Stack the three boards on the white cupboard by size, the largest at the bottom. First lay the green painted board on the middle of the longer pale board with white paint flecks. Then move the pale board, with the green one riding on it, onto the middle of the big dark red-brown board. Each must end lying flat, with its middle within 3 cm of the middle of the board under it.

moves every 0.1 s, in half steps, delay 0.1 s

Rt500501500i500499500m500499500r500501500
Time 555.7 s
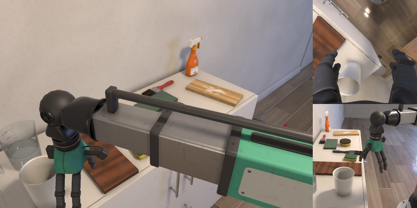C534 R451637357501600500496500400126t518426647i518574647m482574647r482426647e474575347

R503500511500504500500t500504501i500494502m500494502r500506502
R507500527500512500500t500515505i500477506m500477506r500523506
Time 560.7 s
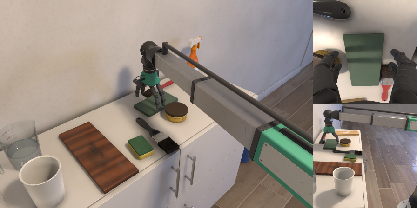C534 R493667504500600500429500571126t518429646i518570647m482570647r482430647e505605482

hold
R500502500
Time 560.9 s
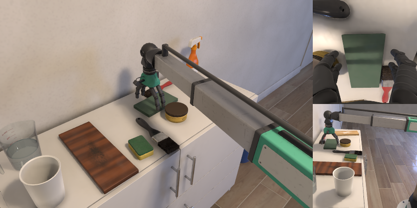C534 R493667504500600500429500571126t518429646i518570647m482570647r482430647e505605482

R500514500e500512500
R500526500e500526500
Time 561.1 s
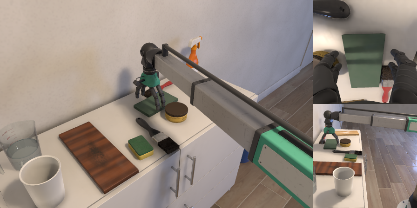C534 R493667504500600500429500571126t518429646i518570647m482570647r482430647e505605482

R500534500e500534500
R500530500e500530500
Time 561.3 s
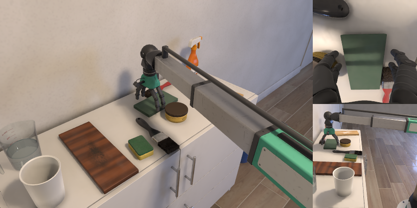C534 R493669504500600500429500571126t518429646i518570647m482570647r482430647e505608482

hold
hold
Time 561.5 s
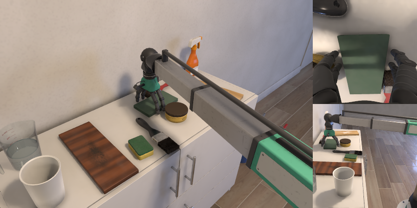C534 R493673504500600500429500571126t518429646i518570647m482570647r482430647e505611482

hold
Rt500510500i500492500m500492500r500508500
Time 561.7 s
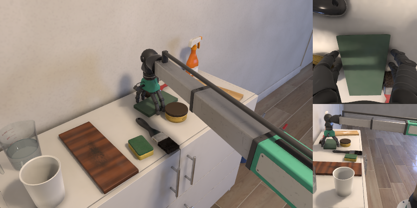C534 R493673504500600500429500571126t518429646i518570647m482570647r482430647e505612482

Rt500513500i500488500m500488500r500512500
Rt500511500i500489500m500489500r500511500
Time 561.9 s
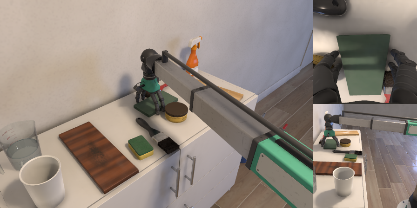C534 R493673504500600500429500571121t518432647i518569647m482569647r482432647e505612482

Rt500507502i500493502m500493502r500507502
Rt500517503i500469502m500470502r500530502
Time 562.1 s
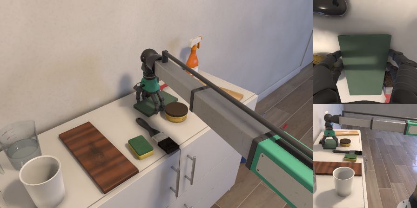C534 R493673504501600500429500571107t518439646i518562647m482562647r482438647e505612482

Rt500533501i500446496m500447496r500553496
Rt500539498i500439491m500439491r500560491
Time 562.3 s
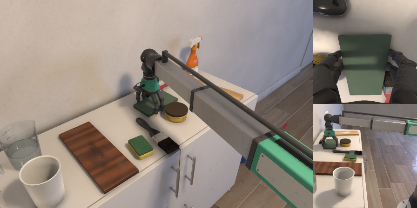C534 R493673504500600500429500571105t518440648i518561647m482561648r482440648e505612482

Rr500560491
Rm500441491
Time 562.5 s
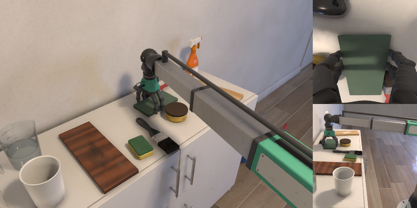C534 R493673504500600500429500571103t518441648i518560648m482559648r482440648e505612482

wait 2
R500498500
R500484500e499484497
R500466500e499466497
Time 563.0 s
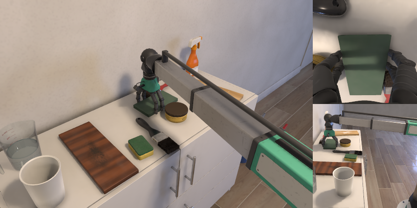C534 R493673504500600500429501571103t518441648i518560648m482559648r482440648e505611482

R500450500e499458497
R500444500e499456497
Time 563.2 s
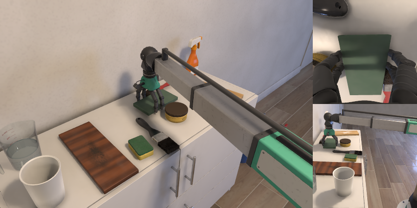C534 R493669504500600500429501571103t518441648i518560648m482559648r482440648e505608482

R500442500e499456497
R500446500e499456497
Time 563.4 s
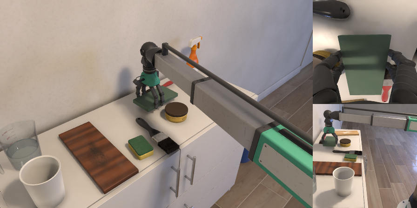C534 R493664504500600500429500571103t518441648i518560648m482559648r482440648e505603482

R500456500e499458497
R500474500
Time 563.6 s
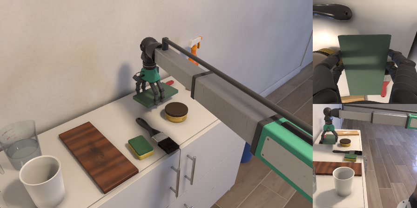C534 R493658504500600500429500571103t518441648i518560648m482559648r482440648e505595482

hold
R500502500
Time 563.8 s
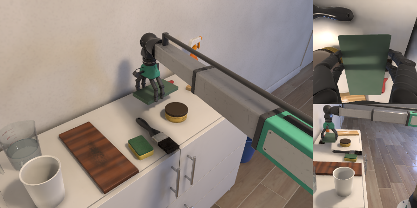C534 R493656504500600500429500571103t518441648i518560648m482559648r482440648e505594482

hold
hold
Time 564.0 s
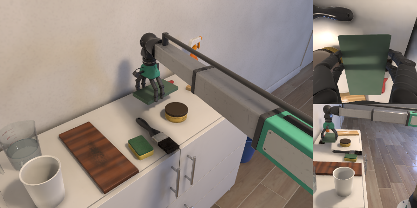C534 R493656504500600500429500571103t518441648i518560648m482559648r482440648e505595482

R515500506501508498500
R534500517501518498500
